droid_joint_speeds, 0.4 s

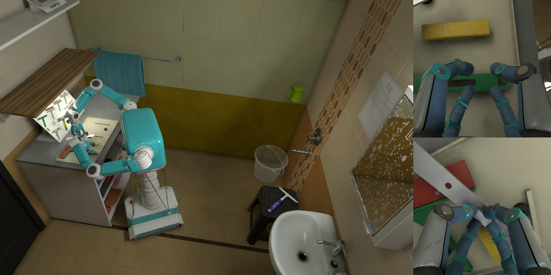R joints 103 72 -108 105 -75 67 51, 460 -338 61, 0 0 -100, -100 8 0, 20, tips 0 -17 123, 11 0 123, 0 17 123, -10 0 123. L joints 76 4 -54 71 -91 79 -93, 387 -177 62, -30 -49 -82, -91 -13 40, 32, tips 0 23 123, 23 0 123, 0 -23 123, -23 0 123. Torso joints 386. Base. Camera 134 1413 1541, -30 -67 -68, -94 34 7

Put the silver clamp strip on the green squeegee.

[-0.04, -0.51, 0.07, -0.60, 0.18, 0.07, -0.68, 0.96, 0.000, 0.000, 0.000, 0.000, 0.000, 0.000, 0.000, 0.000, 0.000, 0.000, 0.000, 0.000, 0.00, 0.00, 0.00, 0.00, 0.00, 0.00, 0.00, 0.75, 0.000, 0.000, 0.000, 0.000, 0.000, 0.000, 0.000, 0.000, 0.000, 0.000, 0.000, 0.000, -0.001, 0.000, 0.000, 0.000]
